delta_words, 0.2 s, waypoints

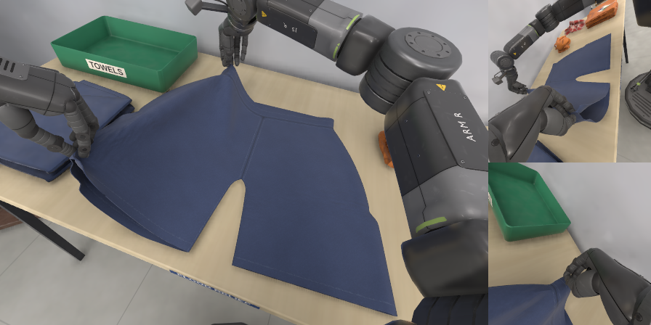R -18 334 618, 0 100 0, -24 0 97, 0, tips 17 51 119, 21 57 125, 4 54 124, -12 52 122, -28 53 109. L -225 270 231, 0 100 0, -92 0 -39, 0, tips 17 -45 122, 21 -59 126, 4 -53 124, -12 -49 122, -28 -51 109. Base. Head -26 41. Camera 447, 6 77 63, 100 -8 0

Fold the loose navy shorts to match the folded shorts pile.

R right 13 up 17 away 1 cw 1t502515492i499483493m501496498r500500500l500500500 L right 29 up 27 near 8 tipaway 0t502477488i499520492m500506497r500500500l500500500 B500500500
